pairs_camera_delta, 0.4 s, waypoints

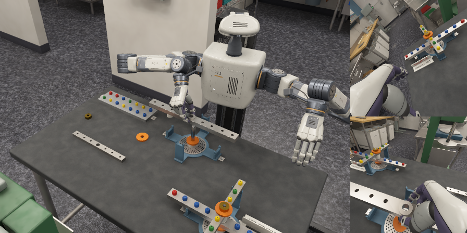R 62 5 1316, 43 83 35, -56 55 -62, 18, tips 15 23 124, 15 67 125, 7 45 62, -10 43 55, -22 42 51. L 429 118 1099, -2 79 61, 41 -55 72, 96, tips 15 12 123, 21 -106 124, 4 -106 125, -13 -107 122, -28 -104 102. Base. Camera 971, 2 -79 -61

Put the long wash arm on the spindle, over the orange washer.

R: position x=+14 y=+2 z=+5 rotation rx=+0.1 ry=-0.2 rz=-0.4 grip=-15 thumb thumb_x=+5 thumb_y=+40 thumb_z=-17 index index_x=+7 index_y=-38 index_z=-19 middle middle_x=+0 middle_y=+0 middle_z=+0 ring ring_x=+0 ring_y=+0 ring_z=+0 little little_x=+0 little_y=+0 little_z=+0 | L: position x=-1 y=+0 z=+0 | base forward=+0 left=+0 turn_left=+0.0
